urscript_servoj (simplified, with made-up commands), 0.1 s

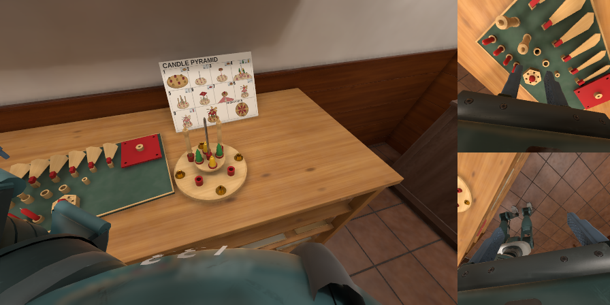R joints -16 142 42 84 -40 107 -151, 387 -285 535, 0 0 -100, 0 -100 0, 110. L joints 98 114 -93 74 -94 94 45, 159 727 197, 0 -1 -100, 100 -9 0, 38. Torso joints 448. Base. Head 23 46. Camera 104 31 557, 64 27 -72, 39 -92 0
right: servoj([-0.2706, 2.4774, 0.7391, 1.4576, -0.7024, 1.8614, -2.6440])
right: rq_move(0)
left: servoj([1.7157, 1.9913, -1.6170, 1.2932, -1.6470, 1.6432, 0.7824])
left: rq_move(166)
set_torso([0.448])
set_base([0.000, 0.000, 0.0000])
set_head([0.3984, 0.8010])

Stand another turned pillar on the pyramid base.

right: servoj([-0.2714, 2.4744, 0.7372, 1.4634, -0.7045, 1.8569, -2.6427])
left: servoj([1.7249, 1.9807, -1.6358, 1.1807, -1.6589, 1.6203, 0.6801])
set_torso([0.449])
set_head([0.3955, 0.7994])
